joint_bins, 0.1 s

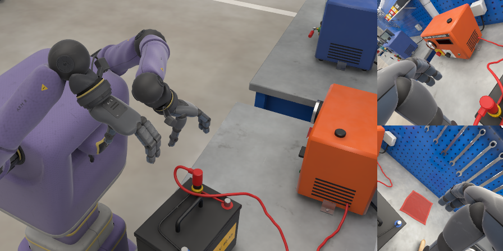R joints 144 34 -84 68 93 -103 35, 519 -251 515, 0 0 -100, 100 0 0, 83, tips 17 -11 104, 26 92 107, 7 92 107. L joints 136 -10 -102 57 98 -116 118, 521 2 350, 2 0 -100, -47 -88 -1, 83, tips 17 11 104, 26 -92 107, 7 -92 107. Torso joints 301. Camera 896 -768 1090, -34 69 -64, 90 44 0

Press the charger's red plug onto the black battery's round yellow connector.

128 128 128 128 128 128 128 255 128 128 128 128 128 128 128 128 128 129 129 128 130 129 128 129 255 128 128 128 128 128 128 128 128 128 128
